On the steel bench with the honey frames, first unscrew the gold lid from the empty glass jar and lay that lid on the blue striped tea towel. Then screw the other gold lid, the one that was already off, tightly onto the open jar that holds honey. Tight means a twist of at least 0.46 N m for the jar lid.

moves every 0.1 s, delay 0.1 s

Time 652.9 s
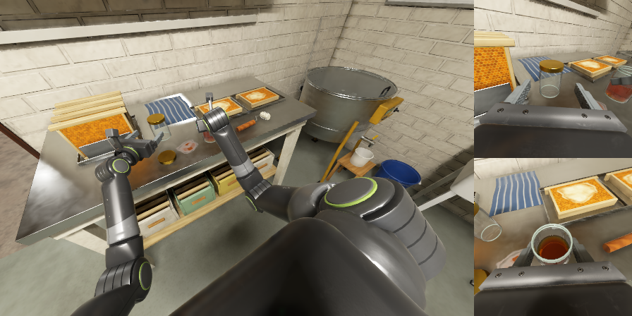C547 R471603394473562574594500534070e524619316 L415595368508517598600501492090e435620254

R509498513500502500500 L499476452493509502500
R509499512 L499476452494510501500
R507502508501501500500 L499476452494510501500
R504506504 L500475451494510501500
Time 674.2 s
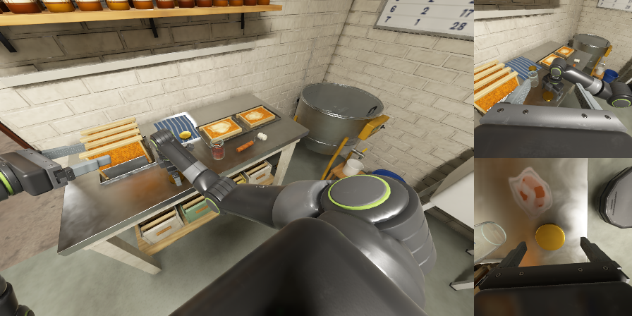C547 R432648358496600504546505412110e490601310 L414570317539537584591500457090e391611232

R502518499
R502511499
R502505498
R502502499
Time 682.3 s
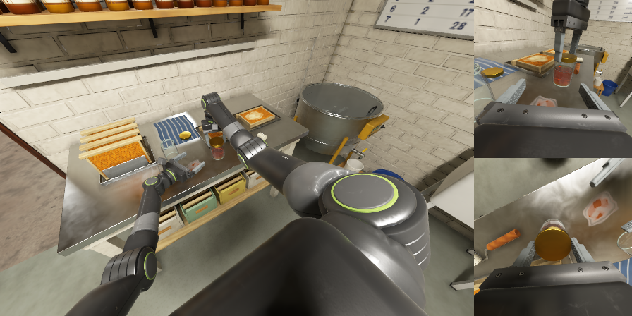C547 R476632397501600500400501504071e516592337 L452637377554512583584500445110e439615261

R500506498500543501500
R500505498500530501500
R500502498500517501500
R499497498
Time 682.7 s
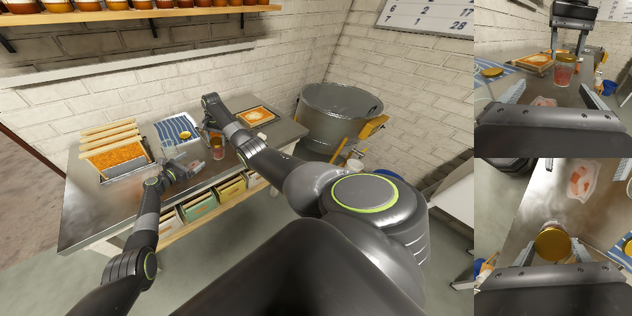C547 R476632397501600500408501540071e516591337 L452637377554512583584500445110e439615261

R499492497
R500488497
R501489497
hold
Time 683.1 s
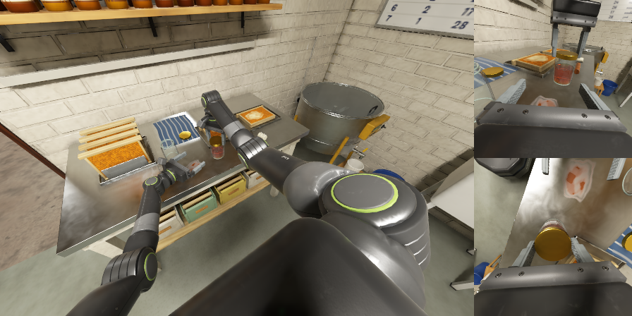C547 R477629396500600500409500541071e517591337 L452637376554513583584500445110e439616260

R500496498
hold
R499497498 L501499498
R494497492 L505499501
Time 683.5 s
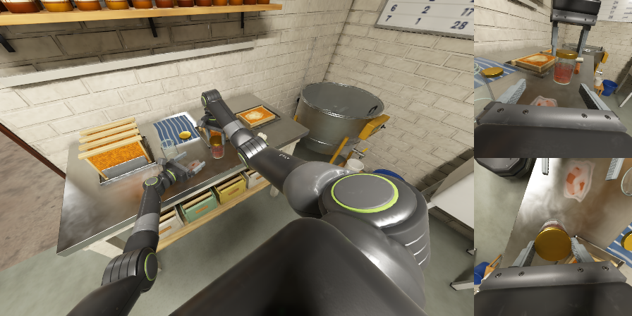C547 R476629396500600500409500541071e517591337 L452637376554513583584500445110e439616260

R488497485 L511500504501499500500
R484498481 L514500506
R483496480 L514501507500499500500
R483496481 L514501507500498500500
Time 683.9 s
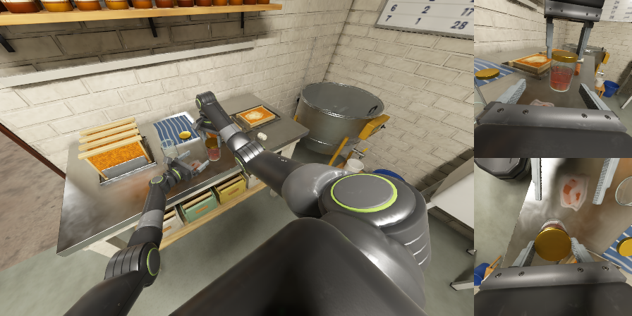C547 R470629390500600500409500541071e513594333 L457638380553512584584500446110e441612264

R483498481 L514501506
R484499480 L513500505500499500500
R485499481 L511499504
R489504486 L506499501
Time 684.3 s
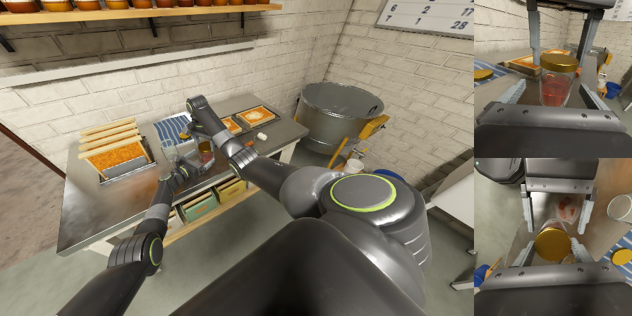C547 R463629383500600500409500541071e508597329 L463640384552512585585500448110e443607268

R494508492 L502498497
R498506496
hold
R500499498
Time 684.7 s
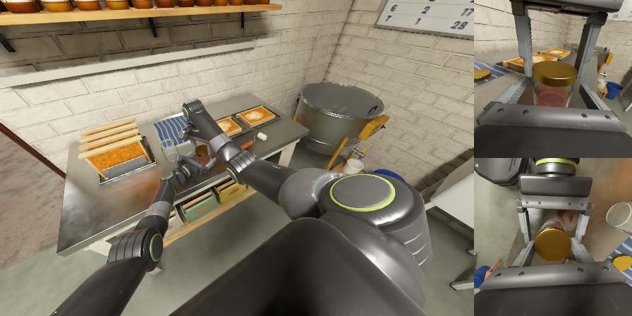C547 R461632381500600500409500541071e507598328 L463640384552512585585500448110e443606269

hold
hold
hold
L500497495
L500496494
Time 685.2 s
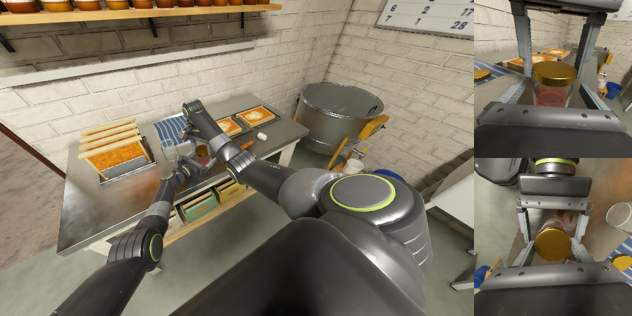C547 R461632381500600500409501541071e507598328 L463640384552512585585500448110e443607269

hold
hold
hold
L500498497500499500460
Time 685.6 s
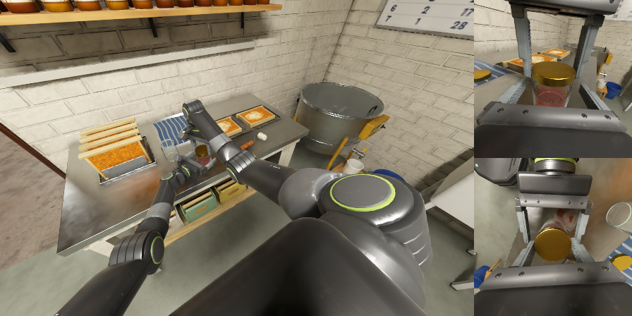C547 R461632381500600500409500541071e507598328 L463639384552512585585500448110e443608268

L500498497500499500460
L500498496500500500460
L500497496
L500497496500500500460
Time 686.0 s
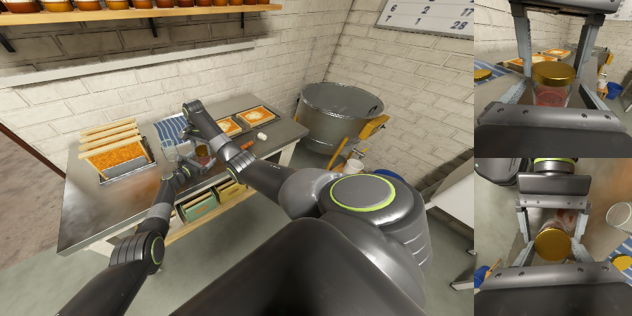C547 R461632381500600500409500541071e507598328 L463639384551512585586500448087e444608268

L500497496500500500460
L501497496500501500460
L501497496500501500490
R500499499501505501500 L501497496500500500490
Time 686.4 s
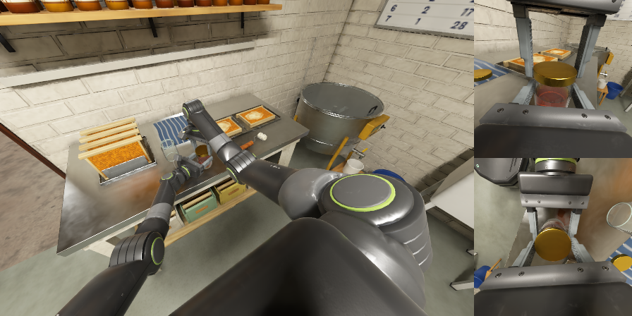C547 R461632381501600499409501541071e507598328 L463639384551512585586500448071e444608268

R500499499501515501500 L501497496500500499490
R500499499501521501500
R499499499501521501500
R499499499501517501500
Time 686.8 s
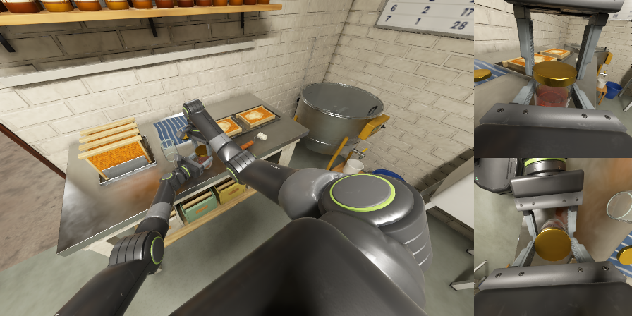C547 R461632381501600499419501559071e507598328 L463639384552512584585500447071e443608268

R499499499501513501500
R499499499501509501500
hold
hold
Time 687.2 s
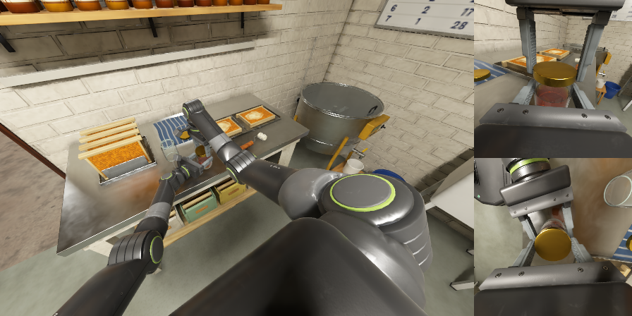C547 R461632381501600499428501569071e507598328 L463639384553512584585500447071e443607268

R499499500501505501500
R499499500501508501500
R499499499502508501500
R499499499502506501500
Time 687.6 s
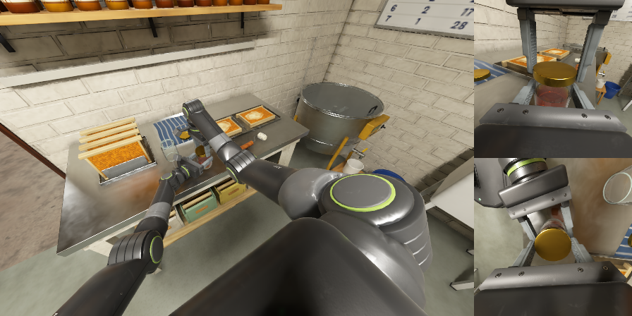C547 R461632381501600499431502573071e507598328 L463640383553512584584500447071e443607268

R499499500
hold
hold
R499500500502505501527 L500497498500497500531
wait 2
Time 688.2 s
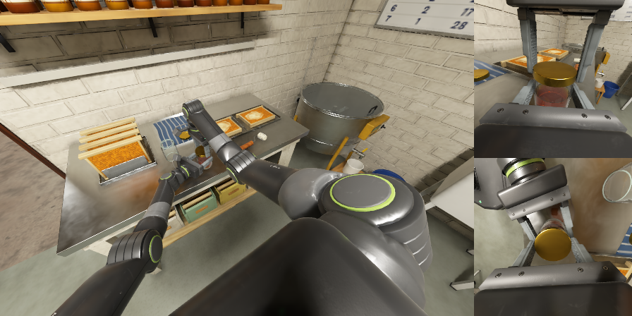C547 R461632381501600499432502573071e507598328 L463640383554512583584500446071e442607268

hold
L500497498
hold
hold
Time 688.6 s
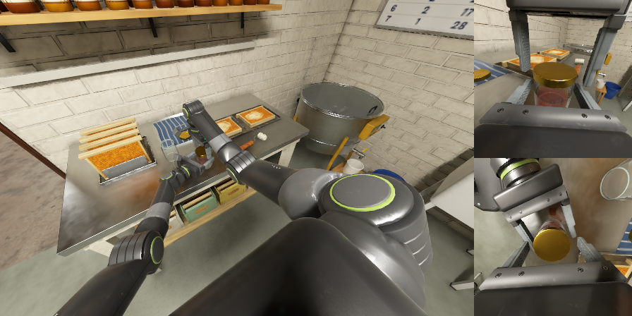C547 R461632381500600500435500576098e507599328 L463639384552512585585500448102e443608268

R500499499500500500500
R500492500501500501512 L497497493501500500508
R500480502505500503500 L491495486
R502469505509500505500 L484492478500500500500
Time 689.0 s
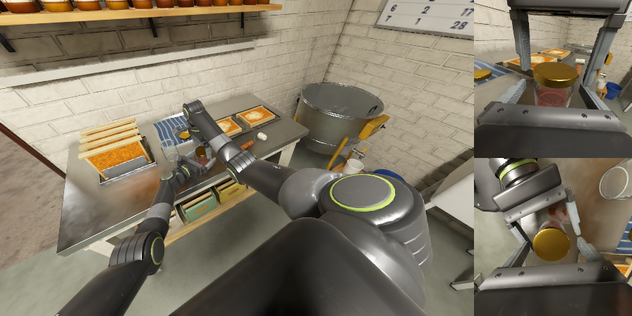C547 R461630382499600502435498576098e508598328 L462639383552512585585500448110e444611265

R507461509511500507500 L480489473499500500500
R511458513513500509500 L478488472498500501500
R514460515513500509500 L477486474497500502500
R513467513511500507500 L478484476496500503500
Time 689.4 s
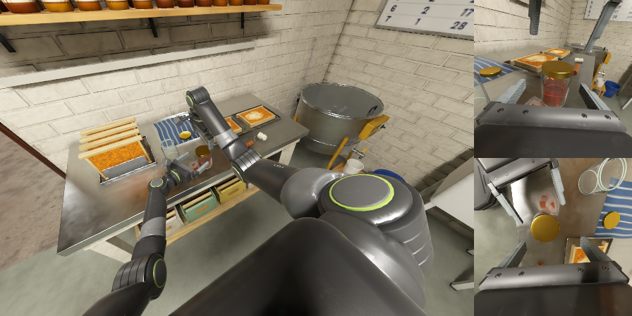C547 R466611388486597522437474573110e515599332 L452634371551516585586500448110e445622254

R509475510509500505500 L479483478496500503500
R505484506506500503500 L482484481496500502500
R502493501 L486487485496501502500
L491492491
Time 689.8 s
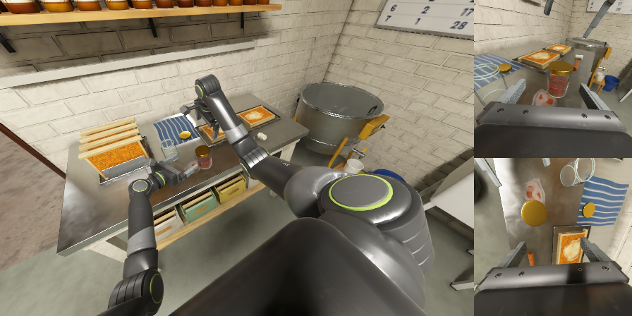C547 R468604392481593530438464570110e519598334 L444628363550524583586500448110e442625249

R500499498 L497496496
L500498498500500500500
hold
hold
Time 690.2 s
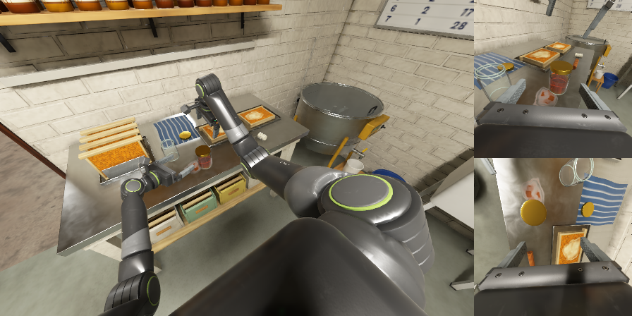C547 R468604391481593530438465570110e519598333 L443627362550524583585500448110e442625249

hold
hold
hold
hold
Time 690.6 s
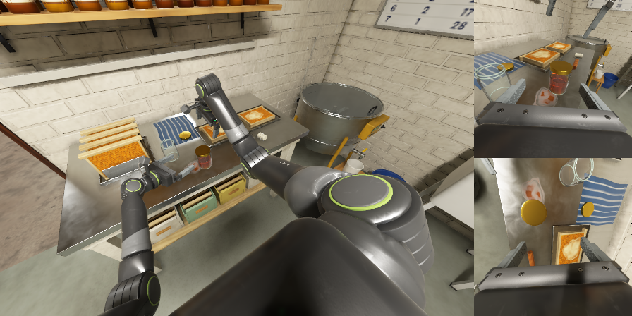C547 R468604391481593530438465570110e519598333 L443627362550524583585500448110e442625249

hold
hold
hold
hold
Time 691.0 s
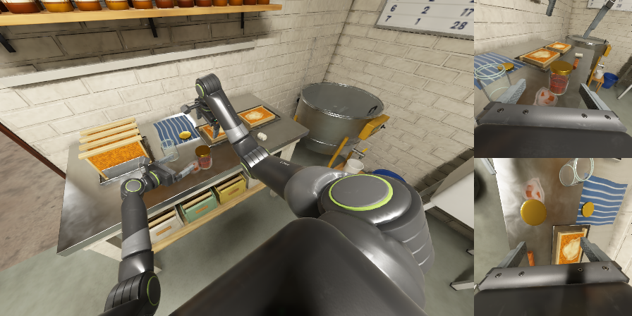C547 R468604391481593530438465570110e519598333 L443627362550524583585500448110e442625249

done
